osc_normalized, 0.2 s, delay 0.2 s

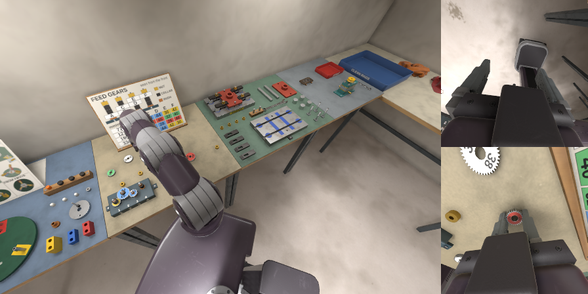R 514 -462 22, 0 0 -100, 39 -92 0, 31. L 357 282 237, 0 0 -100, 0 -100 0, 94. Base. Head -72 54. Camera -35 -72 826, 17 -55 -81, -95 -30 0

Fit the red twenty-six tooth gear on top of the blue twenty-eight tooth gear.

[-0.057, 0.266, 0.114, 0.003, -0.002, 0.014, 0.99, 0.000, 0.002, 0.000, 0.000, 0.000, 0.000, -1.00, 0.000, 0.000, 0.000, 0.000, 0.000]
